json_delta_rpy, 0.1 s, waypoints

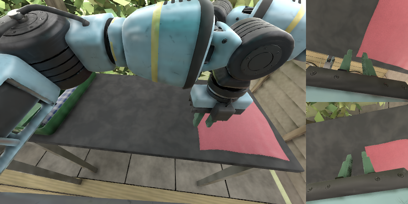R 603 -134 936, 14 0 -99, 1 -100 0, 26. L 398 -132 935, 0 0 -100, 0 -100 0, 26. Base. Head 3 49. Camera 219 4 1219, 66 3 -75, 5 -100 0

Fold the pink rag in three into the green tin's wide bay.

{"right": {"position": {"x": -0.2, "y": 0.0, "z": 0.2}}, "left": {"position": {"x": 0.2, "y": 0.1, "z": -0.2}}, "base": {"forward": -12.5, "left": -44.3, "turn_left": -3.0}, "head": {"pan": -0.1, "tilt": 0.0}}
